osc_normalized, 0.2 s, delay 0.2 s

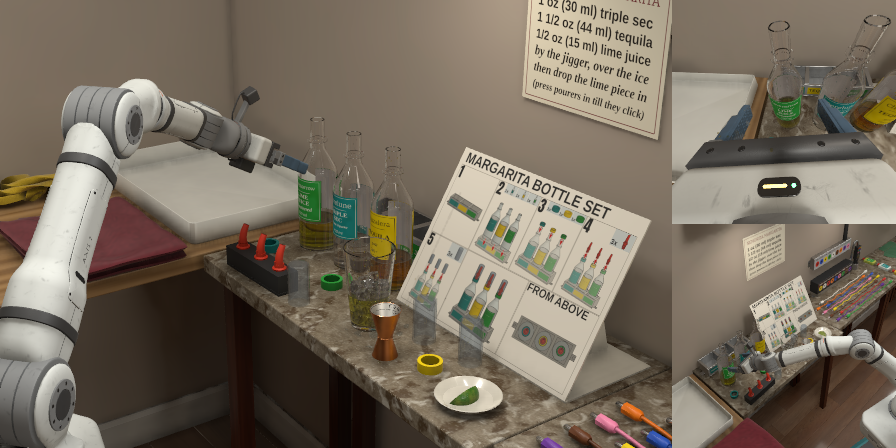R 608 604 202, 79 35 -50, 40 -92 -1, 95. Base. Camera 23 -1228 865, 33 86 -38, 93 -36 0

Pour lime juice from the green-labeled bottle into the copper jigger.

[0.105, 0.039, -0.139, 0.000, 0.000, 0.000, -0.74, 0.000, 0.000, 0.000]
